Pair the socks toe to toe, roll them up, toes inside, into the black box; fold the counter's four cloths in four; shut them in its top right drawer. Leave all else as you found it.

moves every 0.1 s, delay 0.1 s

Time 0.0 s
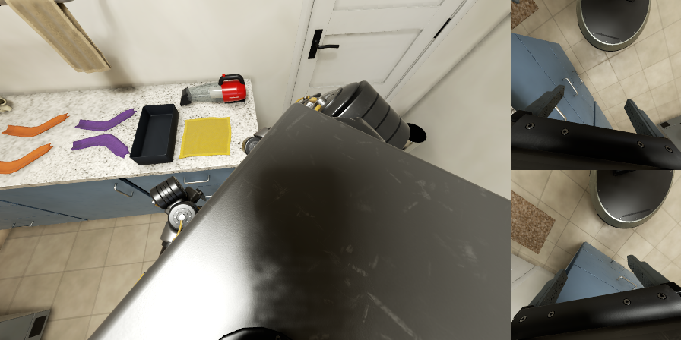C563 R505689321500600500442500418110e551605360 L441667289500600500442500418110e438629219 E445563

hold
E509495
E533483
E566467
E599450
E624437
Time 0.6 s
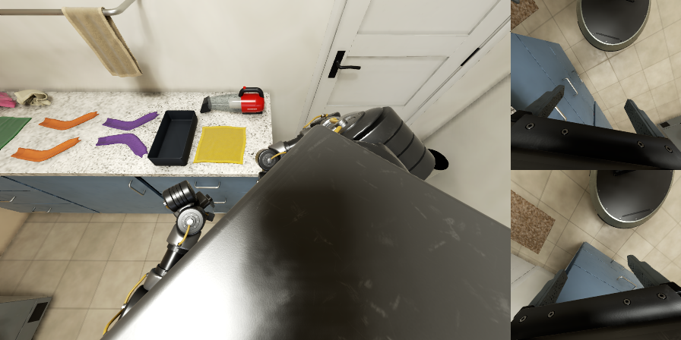C558 R520691318500600500430500429110e571606348 L451669297500600500430500429110e437630228 E455558

E636431
E631434
E612443
E581459
hold
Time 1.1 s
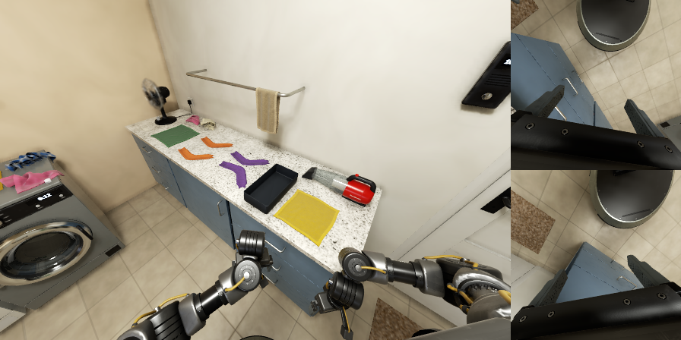C538 R571698283500600500401500488110e630614275 L504677309500600500401500488110e450638264 E494538

hold
hold
hold
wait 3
R500499500 L500499500
R500493500e500493500 L500493500e500493500
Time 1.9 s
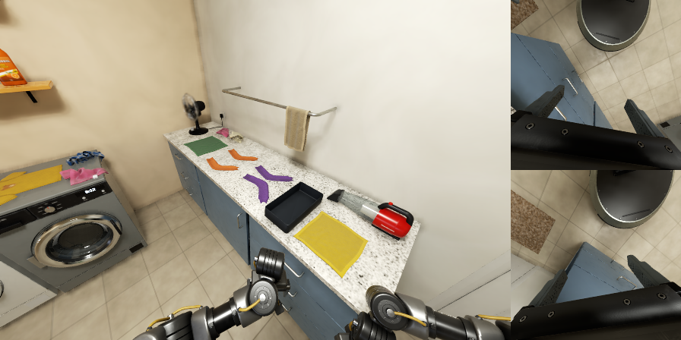C535 R577700275500600500400500499110e635615260 L513678308500600500400500499110e455639269 E500535

R500485500e500485500 L500485500e500485500
R500478500e500479501 L500478500e500479501
R499474500e500478502 L499474499e499478503
R499474500e500478502 L499474500e499478502
R500478500e500479501 L500478500e500479500
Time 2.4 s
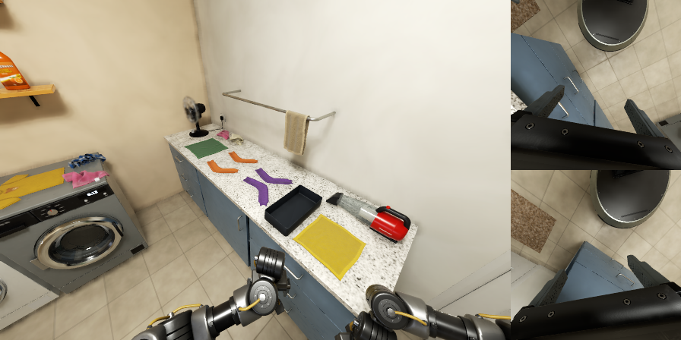C535 R577698275500600500400500499110e635615261 L513677308500600500400500499110e454639270 E500535

R500481500e500480500 L500481500e501480500
R500480500e500479500 L500480500e500479500
R500484500e499481498 L500484500e501480497
R500491500e499487497 L500491500e502487496
hold
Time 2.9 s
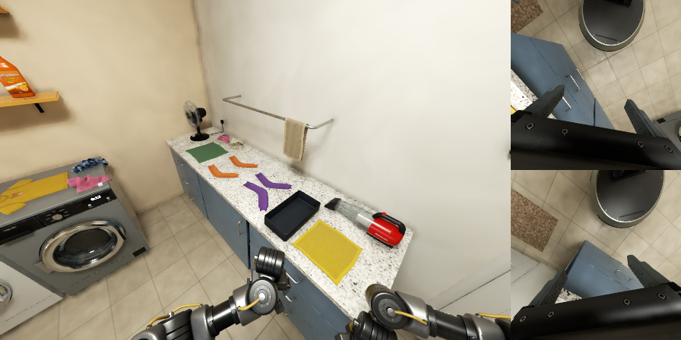C535 R577699275500600500400500499110e635615261 L513677308500600500400500499110e454639270 E500535

hold
L500500500
hold
hold
B500500506
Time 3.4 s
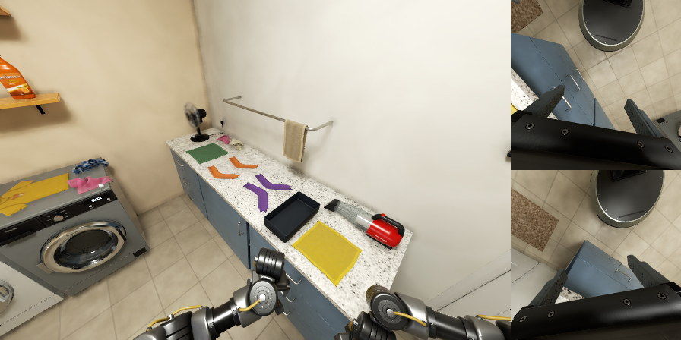C535 R577700275500600500400500499110e635615260 L513678308500600500400500499110e455639269 E500535

B500500518
B500500532
R498500501 L498500501 B500500546
B500500557
B500500566
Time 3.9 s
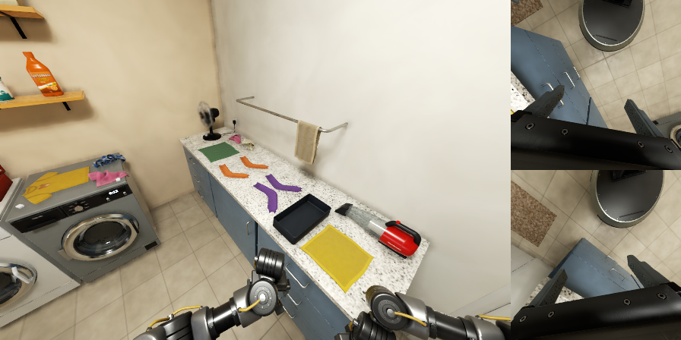C535 R576700275500600500400500499110e634615260 L513678308500600500400500499110e454640269 E500535

B500500570
R500499500 B500500572
B500500570
B500500568
B500500561
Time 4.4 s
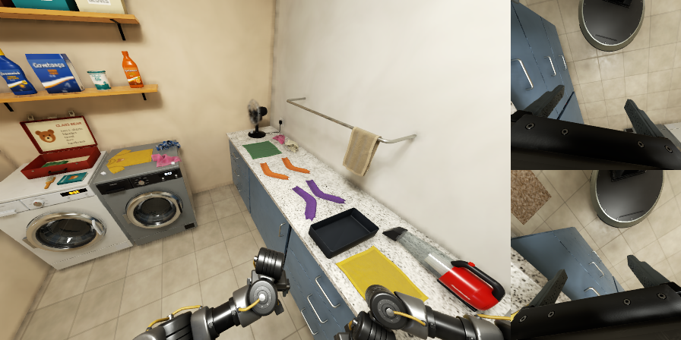C535 R576700275500600500400500499110e635615260 L513678308500600500400500499110e454640269 E500535

B500500550
B500500538
R501500499 B500500524
B500500510
R501500499 L502499499
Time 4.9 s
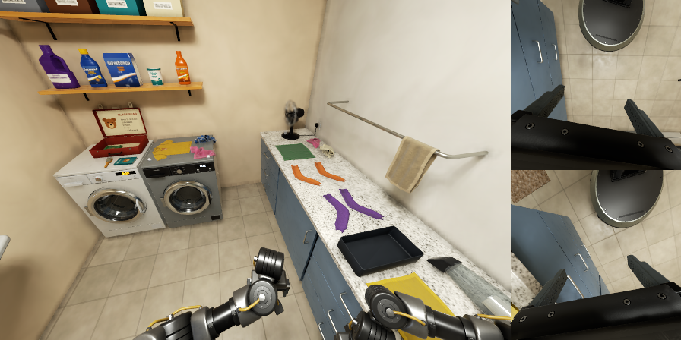C535 R577700275500600500400500499110e635615260 L513678308500600500400500499110e455640269 E500535

hold
L500500500
hold
hold
hold
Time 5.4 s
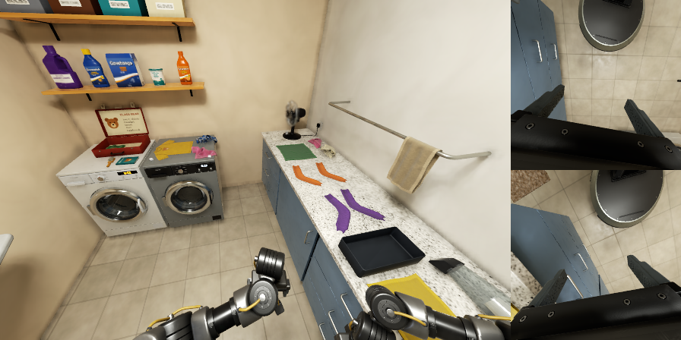C535 R577700275500600500400500499110e635615260 L513678308500600500400500499110e455640269 E500535

hold
hold
L498500502501500501500
L492501508503499502500
L484501516506498503500e487501503
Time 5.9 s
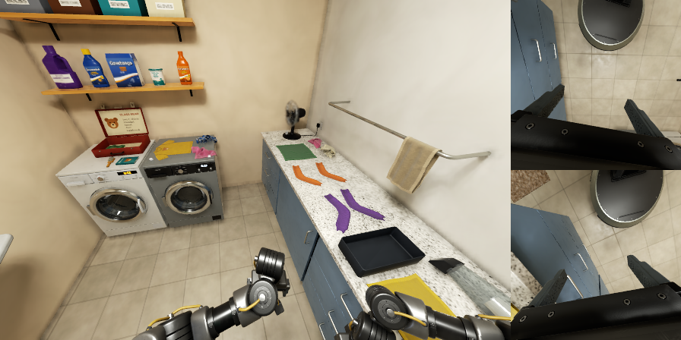C535 R577700275500600500400500499110e635615260 L512678309499600501400499499110e454639269 E500535

L477501525510498504500e480501504
L470500532514497505500e474500507
L465497538517497506500e467498510
L460494543519497506500e461496511
L459491545521498504500e456494511
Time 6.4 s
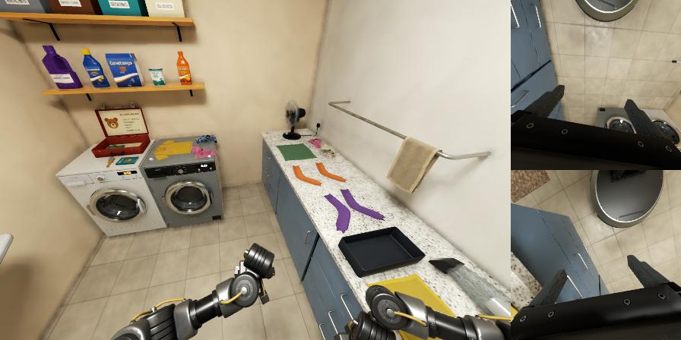C535 R577700275500600500400500499110e635615260 L497678325489596524401491493110e443639273 E500535

L458488545522499503500e452491511
L457485543522501501500e448487510
L457482539521503499500e444483509
L460482531518505497500
L461483522514506496500e444477504
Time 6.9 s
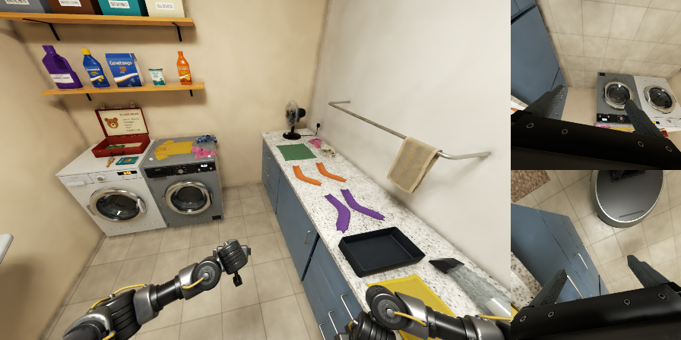C535 R577700275500600500400500499110e635615260 L475670347487580559401491490110e416633278 E500535

L461486512510507495500e445474501
L460489503506508495500e446471498
L458492495502507495500e448469494
L457496487497505496500e454469492
L454499480493504497500e458469490
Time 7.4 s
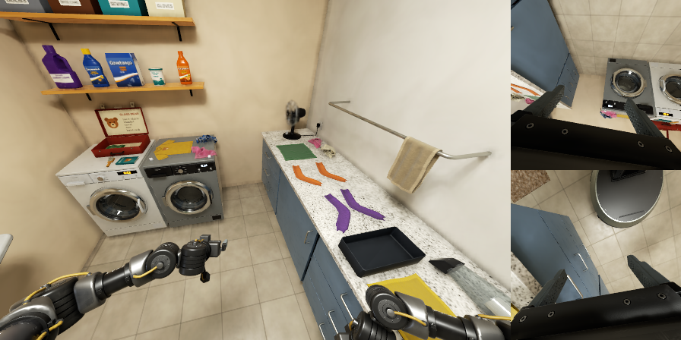C535 R577700275500600500400500499110e635615260 L454664349501572570400500502110e387618278 E500535

L452501476491502499500e462470489
L453502474490500500500e468471489
L456501474490498501500e473474490
L459500475490497501500
L466499478491497502500
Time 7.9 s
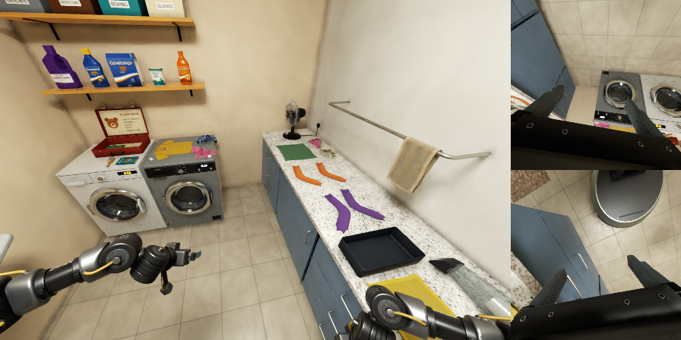C535 R577700275500600500400500499110e635615260 L430664336503582558400502503110e368602272 E500535

L473499483493497502500
L482499489496498502500
L491500495498499501500
hold
hold
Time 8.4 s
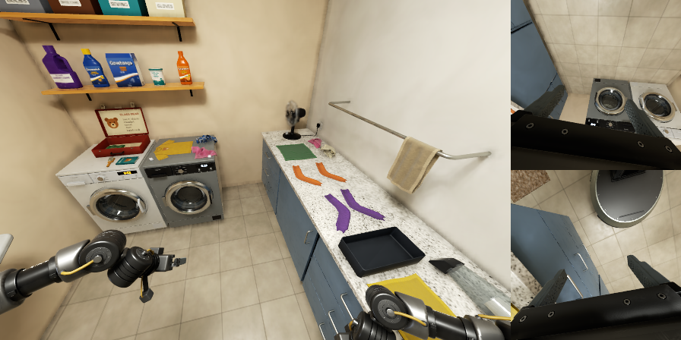C535 R577700275500600500400500499110e635615260 L419663329500586550400500499110e362596269 E500535

hold
hold
R500499503501500500500
R502492520505500500500
R506479551512500501500
R510462582519500501500e511474520 L500500500
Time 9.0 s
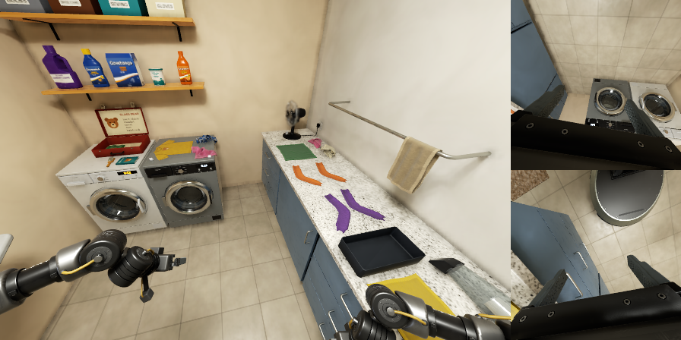C535 R577698278500600503400500499110e635615261 L419663330499586550400500499110e362596269 E500535

R513446599525500500500e513466524
R514435598526500500500e514465521
R513435582524500500500e513469514
R510447558518500499500e510477510
R505472527510500499500
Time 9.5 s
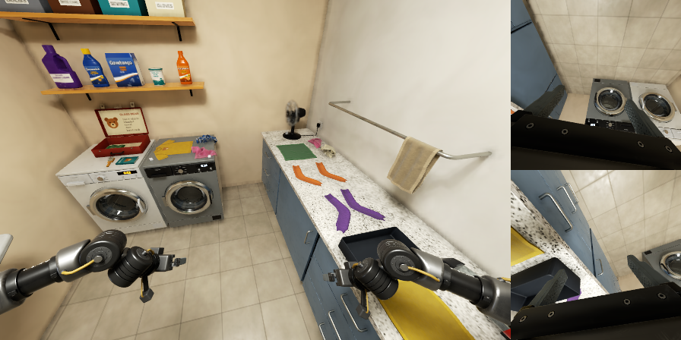C535 R583670324499591542400499499110e642599271 L419663329499586550400500499110e362596268 E500535

R501491508
hold
hold
hold
B501500501
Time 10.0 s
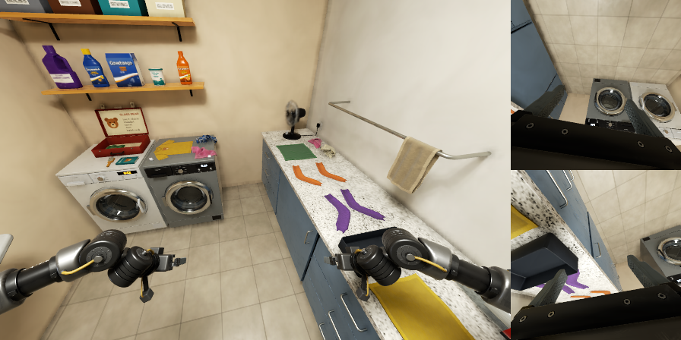C535 R584663332500587550400500499110e642596272 L419663329499586550400500499110e362596269 E500535

B506500502
B512500503
B519500505
B525500507
B531500509
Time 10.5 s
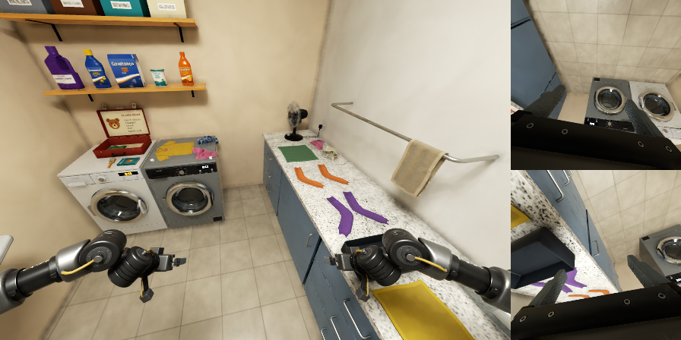C535 R584663332500586550400500499110e643596271 L419663330499586551400500499110e362596269 E500535

B536500511
B542501512
B547501513
B552501513
B557501514
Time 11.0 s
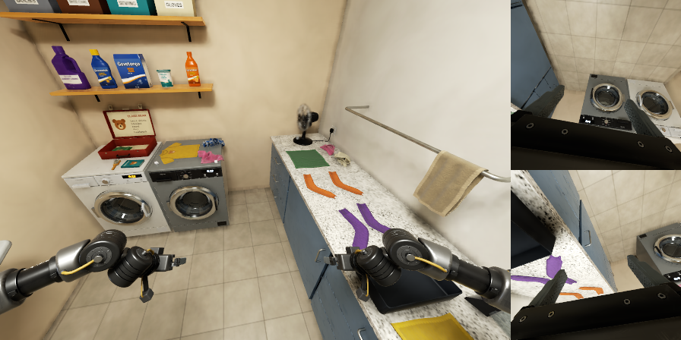C535 R584663332500586550400500499110e643596270 L419663330499586551400500499110e362596267 E500535

B560501516
B564501517
B567501518
B569501519
B572501520
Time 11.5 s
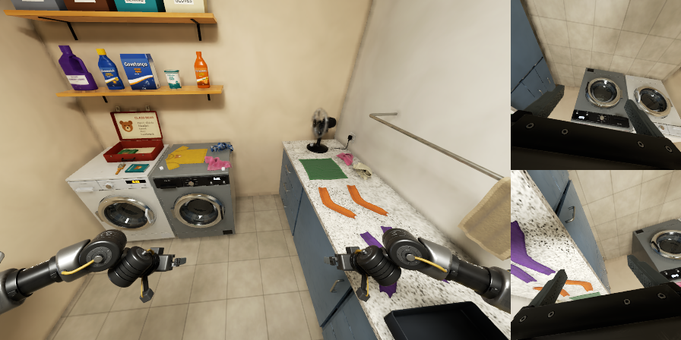C535 R584663332500586550400500499110e643596268 L419663330499586550400500499110e362596266 E500535

L499501501 B571501520
B572501520
B573502520
B572501520
B571501518
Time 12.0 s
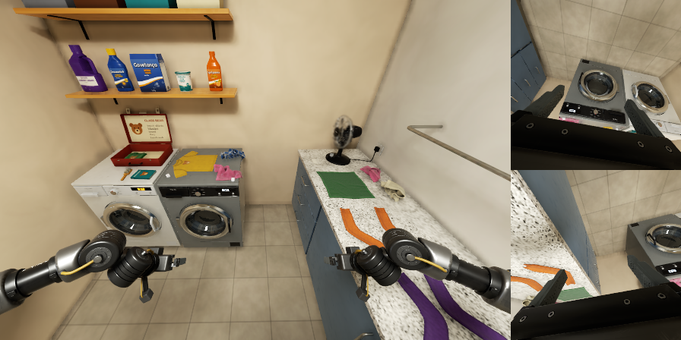C535 R584663332500587550400500499110e643596267 L419663329499586550400500499110e362596266 E500535

B569501519
B568502520
L500500500 B564501517
B562501515
B558501516
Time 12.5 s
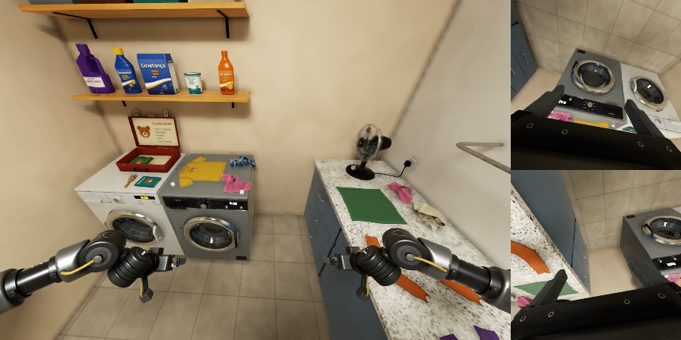C535 R584663331500587550400500499110e643596268 L419663329500586550400500499110e362596265 E500535

B553501515
B548501512
B544501511
B538501510
B534501508
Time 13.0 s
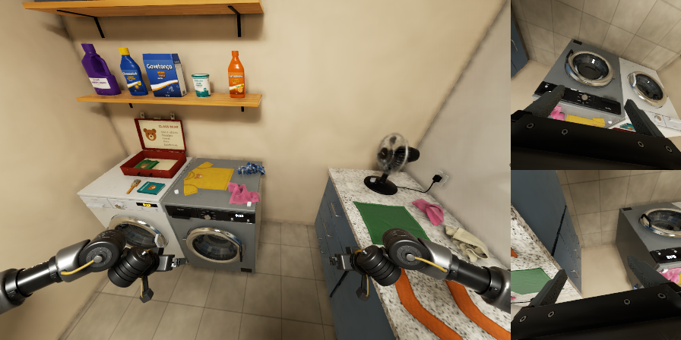C535 R584663331500587550400500499110e643596272 L419663329499587550400500499110e362596268 E500535

B528500506
B521500505
B514500504
B509500504
B503500501
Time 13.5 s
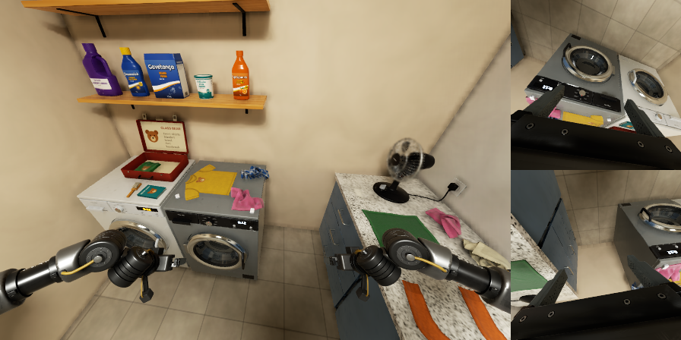C535 R584663331500587550400500499110e642596271 L419663329499587550400500499110e362596267 E500535

B502500496
B504500488
B507500480
R502501501 B510500472
R502501501 L502500502 B513500464
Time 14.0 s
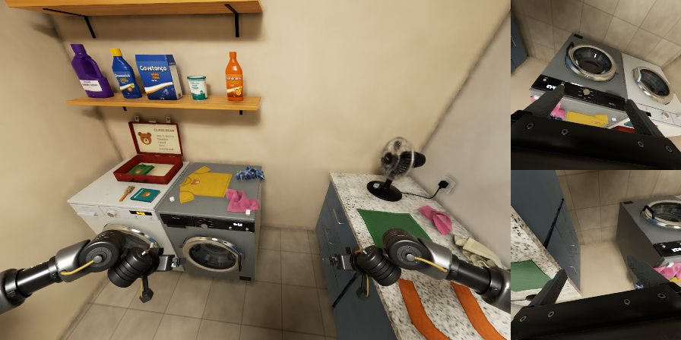C535 R584663332500586550400500499110e642596274 L419663330500586550400500499110e362596267 E500535

B515500457
B517499451
R501500499 L500500500 B520499444
B522499439
B523499434
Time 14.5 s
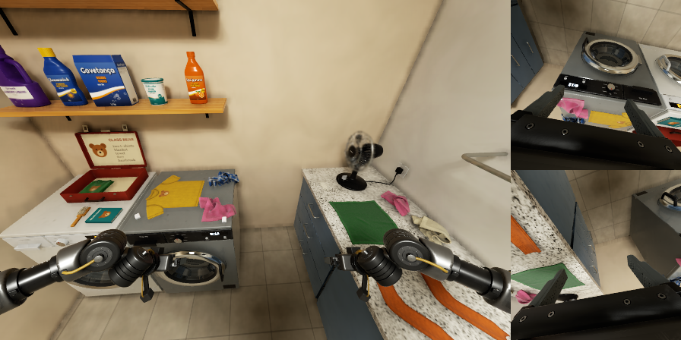C535 R585663332500586550400500499110e642596275 L420663330500586550400500499110e361596265 E500535

L501500501 B525499430
B527498424
L501500500 B528498421
B529498419
R501500499 L501500500 B530498417
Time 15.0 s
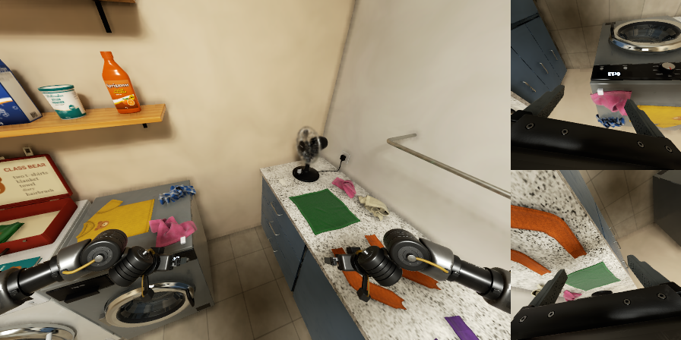C535 R585663331500587550400500499110e641596275 L420663330500586550400500499110e361596263 E500535

B529498416
B530497415
L501499499 B530497415
B530497417
B529497420
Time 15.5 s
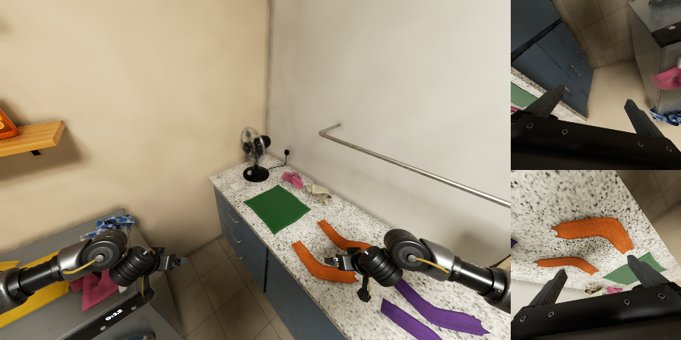C535 R585663331500587550400500499110e641596275 L420663330500586550400500499110e361596263 E500535

B528497422
B528498426
B526498430
B525498432
R500500500 B523498437
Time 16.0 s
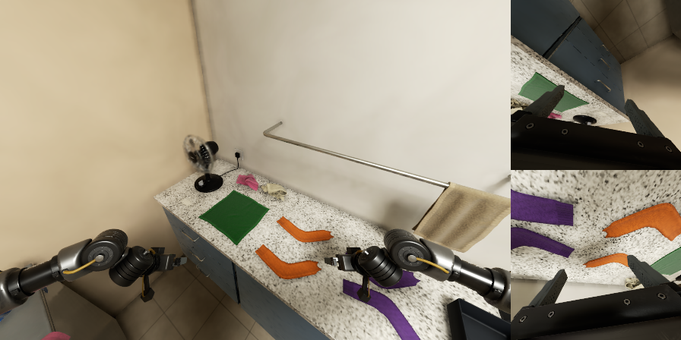C535 R585663331500587550400500499110e642596274 L420663330500586550400500499110e361596264 E500535

L500499499 B521498443
B518498451
L499499498500500500500 B516499455
R499499499 B514499461
B512499467
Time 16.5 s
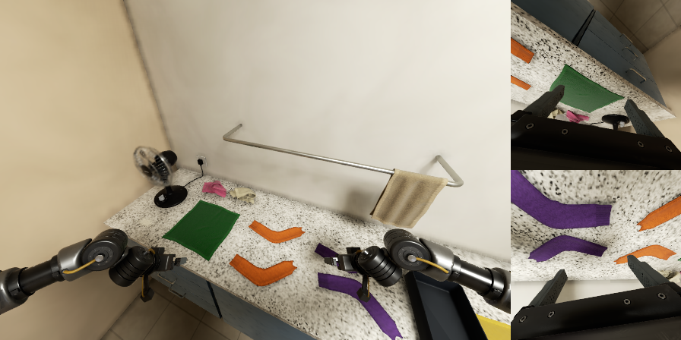C535 R584663331500587550400500499110e642596273 L420663330499587550400500499110e361596266 E500535

B509499475
L499500499 B506499483
R499499500 B503499490
hold
hold
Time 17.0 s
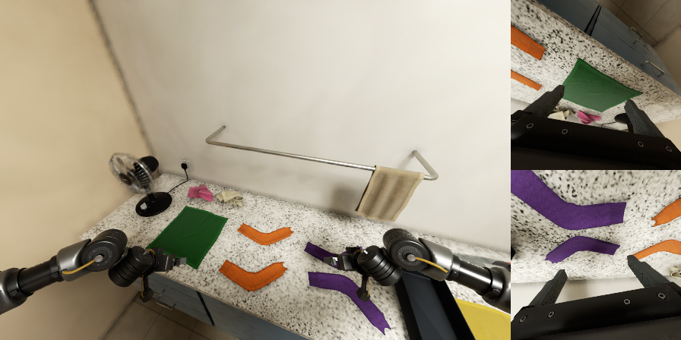C535 R584663331500587550400500499110e642596272 L419663329499587550400500499110e362596269 E500535

hold
L500500500
hold
hold
hold
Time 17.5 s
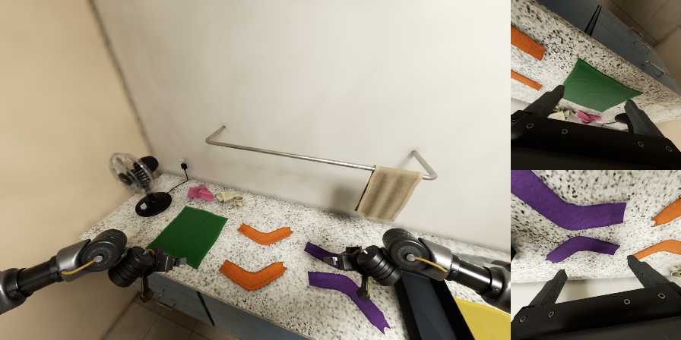C535 R584663331500587550400500499110e642596272 L419663329499587550400500499110e362596269 E500535

B500500500
E493514
E481539
E467565
E462575
